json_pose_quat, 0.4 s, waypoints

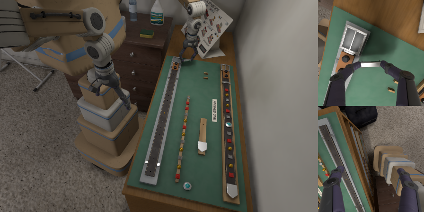R 308 -236 214, 0 1 -100, -100 1 0, 126, tips 0 -74 146, 0 74 147. L 416 382 68, 0 1 -100, 74 67 1, 44, tips 0 30 146, 0 -31 146. Base. Camera 673 -599 757, -26 59 -76, 89 45 4
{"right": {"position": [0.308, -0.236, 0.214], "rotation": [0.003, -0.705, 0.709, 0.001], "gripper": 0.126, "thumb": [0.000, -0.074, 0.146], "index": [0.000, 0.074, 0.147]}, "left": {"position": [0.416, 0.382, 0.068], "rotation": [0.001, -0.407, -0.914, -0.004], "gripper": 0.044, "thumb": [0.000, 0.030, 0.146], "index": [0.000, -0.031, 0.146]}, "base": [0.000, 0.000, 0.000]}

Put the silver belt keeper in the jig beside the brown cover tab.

{"right": {"rotation": [0.004, -0.705, 0.710, 0.002]}, "left": {"position": [0.395, 0.292, 0.069], "rotation": [0.001, -0.553, -0.833, -0.001], "gripper": 0.029, "thumb": [0.000, 0.020, 0.144], "index": [0.000, -0.017, 0.143]}}
